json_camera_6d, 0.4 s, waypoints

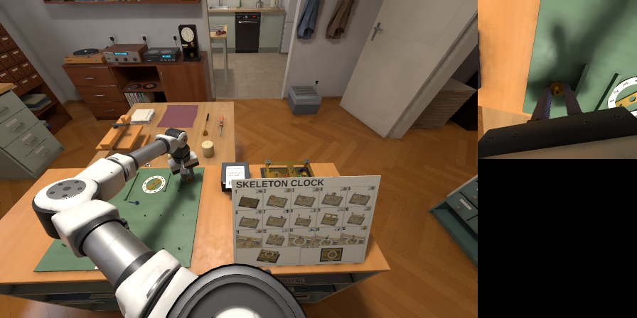R -224 84 812, 1 71 71, -86 36 -36, 25. Base. Camera 662, 0 -70 -71
{"arm": {"position": [-0.224, 0.084, 0.812], "rotation": [0.509, 0.606, -0.611, -0.861, 0.364, -0.356], "gripper": 0.025}, "base": [0.000, 0.000, 0.000]}

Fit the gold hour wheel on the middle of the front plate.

{"arm": {"position": [-0.223, 0.084, 0.811], "rotation": [0.509, 0.606, -0.611, -0.861, 0.364, -0.356], "gripper": 0.000}, "base": [0.000, 0.000, 0.000]}
